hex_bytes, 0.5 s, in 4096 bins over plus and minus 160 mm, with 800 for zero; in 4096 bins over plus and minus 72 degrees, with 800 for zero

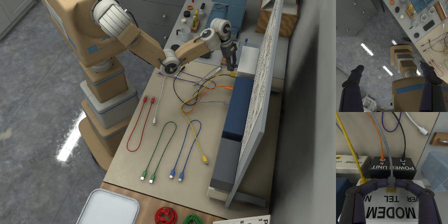R 287 1017 962, 37 92 -10, 29 -2 96, 10, tips 0 -14 130, 0 12 130. L -209 620 1439, 0 100 0, 58 0 -82, 126, tips 0 75 146, 0 -74 147. Base. Camera 1177, -2 82 57, 100 3 0

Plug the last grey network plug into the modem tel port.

7B6801818800800800FFF8008707A78007807897FF7F6803800800800000800800800800800800800800800
